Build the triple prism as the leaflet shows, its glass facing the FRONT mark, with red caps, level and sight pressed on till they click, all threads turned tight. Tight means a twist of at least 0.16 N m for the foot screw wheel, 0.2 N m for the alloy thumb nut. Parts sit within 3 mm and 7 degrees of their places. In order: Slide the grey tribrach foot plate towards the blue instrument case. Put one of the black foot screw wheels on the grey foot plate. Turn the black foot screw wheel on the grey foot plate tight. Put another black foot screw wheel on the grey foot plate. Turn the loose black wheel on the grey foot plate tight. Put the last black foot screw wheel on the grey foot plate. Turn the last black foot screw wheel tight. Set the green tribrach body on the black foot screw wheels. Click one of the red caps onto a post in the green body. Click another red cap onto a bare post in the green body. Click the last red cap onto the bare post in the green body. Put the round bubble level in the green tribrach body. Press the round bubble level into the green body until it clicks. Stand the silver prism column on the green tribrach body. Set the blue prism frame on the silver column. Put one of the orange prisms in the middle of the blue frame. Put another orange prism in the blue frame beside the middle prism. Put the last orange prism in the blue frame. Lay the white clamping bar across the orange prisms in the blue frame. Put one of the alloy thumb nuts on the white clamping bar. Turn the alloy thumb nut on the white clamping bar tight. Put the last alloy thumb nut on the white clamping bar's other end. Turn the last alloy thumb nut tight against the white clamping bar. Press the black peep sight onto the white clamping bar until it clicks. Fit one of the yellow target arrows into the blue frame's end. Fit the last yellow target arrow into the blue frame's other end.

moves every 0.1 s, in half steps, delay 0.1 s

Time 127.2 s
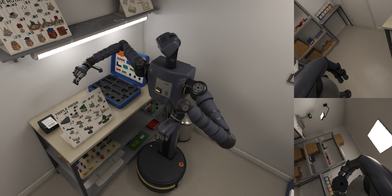C540 R382685510449557435522436426032t515522624i524570625m506569625r490543556l478541551e453665612 L524702405501600500584499555021t515471625i524435625m507435625r490459566l479461560e606699397

B552500492
B543500492
B533500494
B523500496
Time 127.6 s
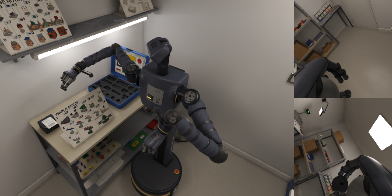C540 R370685497448557436520436426032t515522624i524570625m506569625r490543556l478541551e445664601 L510702390501600500585499553021t515471625i524435625m507435625r490459566l479461560e595699384

B512500498
hold
hold
hold
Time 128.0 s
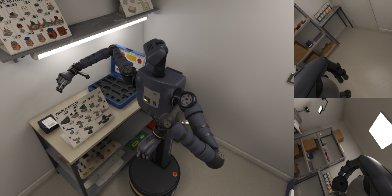C540 R366685494448557437520436426032t515522624i524570625m506569625r490543556l478541551e442664597 L505702385501600500585499553021t515471625i524435625m507435625r490459566l479461560e590699378

hold
hold
hold
hold
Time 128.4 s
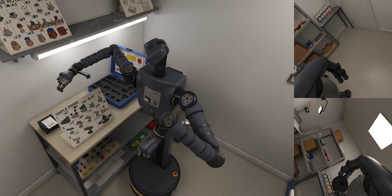C540 R367685494448557437520436426032t515522624i524570625m506569625r490543556l478541551e442665597 L506701386500600500585500553021t515471625i524435625m507435625r490459566l479461560e590699378

hold
hold
R495514509508494503500
R487534521517486506500
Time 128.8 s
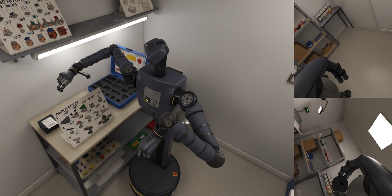C540 R367685495448557437521436426032t515522624i524570625m506569625r490543556l478541551e441664597 L506701386500600500585500553021t515471625i524435625m507435625r490459566l479461560e590699378

R481554538527478507500
R476568551535470508500t501519495i498490497m501493498
R476576562541468509500
R478578566543468507500
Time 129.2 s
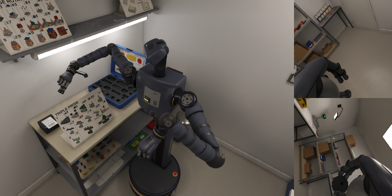C540 R363698504455567442538455419032t515522624i524569625m507569625r490543556l478541551e436660593 L506701386500600500585500553021t515471625i524435625m507435625r490459566l479461560e590699378

R480570564539468507500
R485564561538470505500t502521495i499489498m499491498
R489560557534472504500t502521494
R492556553532472504500i498489497m500491497
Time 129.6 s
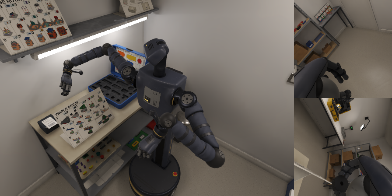C540 R359713518464581454558481421032t515523624i524570625m507570626r490543556l478541551e429660588 L506701386500600500585500553021t515471625i524435625m507435625r490459566l479461560e590699378

R494554550530470504500t502520495i498489497
R496556550530468504500t501518496
R498552546526468505500t501518496i498490498m500492498
R503548541524468505500t501518496
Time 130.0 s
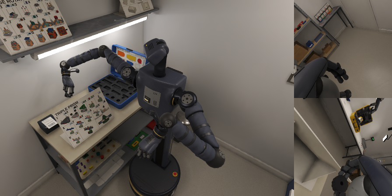C540 R358725529470588464576499434033t515522624i524570625m507570626r490543556l478541551e422662583 L506701386500600500585500553021t515471625i524435625m507435625r490459566l479461560e590699378

R506544537522470503500
R508542535520470502500t502517496
R511542540520468502500
R515546542520464502500t501516496i499491497m500493497
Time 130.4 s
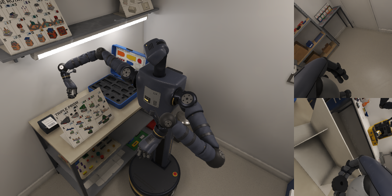C540 R360735538476593471588509454033t515522624i523570626m507570626r490543556l478541551e419665580 L506701386500600500585500553021t515471625i524435625m507435625r490459566l479461560e590699378

R515544544520464502500i499491498
R515540542520464500500t501515497
R517536540520466500500t501519496i499490498m500492498
R517536540518466500500t502521494i499488497m500491497
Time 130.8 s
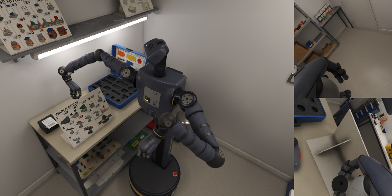C540 R363745547481596479597515481033t515522624i523570625m507570625r490543556l478541551e417667578 L506701386500600500585500553021t515471625i524435625m507435625r490459566l479461560e590699378

R519536543518464500500
R517536540516462500500t501520495i498489497
R516538538516462498500t501519495
R512538534514460498500t501516497i498491498m500493498
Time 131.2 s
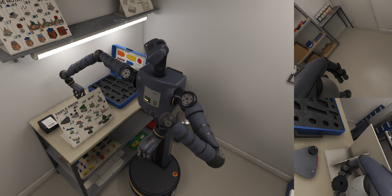C540 R367752556485598486599516506032t515523624i524570625m507570626r490543556l478541551e416667577 L506701386500600500585500553021t515471625i524435625m507435625r490459566l479461560e590699378

R511540529512460497500t501514497i499492498m500494498
R509542527512460497500t501515497
R507546525513458495500t501516496i499491498m500493498
R504548521513456495500t502517496
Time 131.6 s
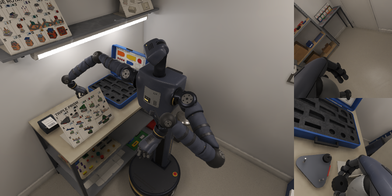C540 R369762563491599492591511540033t515522624i524570625m507570626r490543556l478541551e414671575 L506701386500600500585500553021t515471625i524435625m507435625r490459566l479461560e590699378

R502554516511452493500t502519495i498490497m500491497
R503558512509450493500t502520495
R501552506509456493500i498489497
R500538502507466495500t502521495m499491497
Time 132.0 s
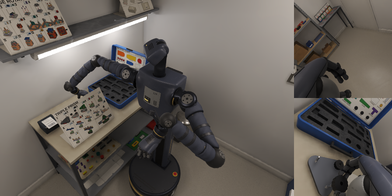C540 R370772567497600497574504567033t515522624i524570625m507570626r490543556l478541551e412676572 L506701386500600500585500553021t515471625i524435625m507435625r490459566l479461560e590699378

R500520500504482497500t502522494m499490497
R500506500i498488497
hold
Rt501515497i499492499m500493498
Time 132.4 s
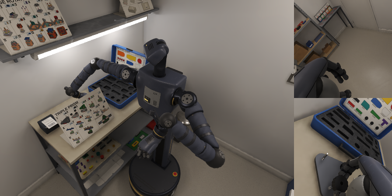C540 R370778567501600500563499578032t515523624i523570625m506570626r490543556l478541551e411680570 L506701386500600500585500553021t515471625i524435625m507435625r490459566l479461560e590699378

R500500500
R498506500498500500500i499491498
R496510502t501514497
R498512502i499492498m501494498
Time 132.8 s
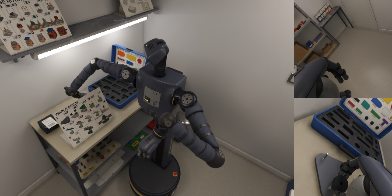C540 R370778567500600500563500578033t515522624i524570626m506570626r490543556l478541551e410680570 L506701386500600500585500553021t515471625i524435625m507435625r490459566l479461560e590699378

R498514500t501514497
R500522500t501513497
R500530500
R502536500
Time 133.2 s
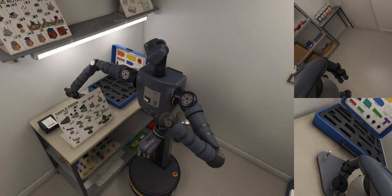C540 R369782567501600499563500578033t515522624i524570625m507570626r490543556l478541551e410684568 L506701386500600500585500553021t515471625i524435625m507435625r490459566l479461560e590699378

R500534500
R500526500t502515497
R500514500
R500506500
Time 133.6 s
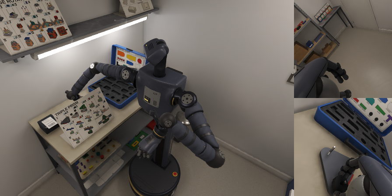C540 R369789567501600499563500578033t515522624i524570625m507570626r490543556l478541551e409688566 L506701386500600500585500553021t515471625i524435625m507435625r490459566l479461560e590699378

hold
Rt502516496i498492498m499493498
hold
R500502500500506500500
